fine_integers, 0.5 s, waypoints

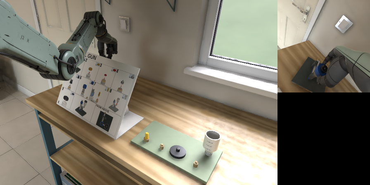R 718 430 181, 1 1 -100, 93 38 1, 31, tips 18 21 149, 21 89 150, 8 54 83, -13 51 74. Camera 85 -442 565, 62 61 -49, 71 -71 2
71776,42991,18053,17520,26008,165,3106,1817,2120,14856,2120,8909,14983,788,5364,8334,-1342,5064,7403

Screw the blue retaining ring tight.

71797,42967,18054,17532,26001,149,1201,-275,3510,14832,4159,7536,14905,786,5369,8297,-1339,5062,7370
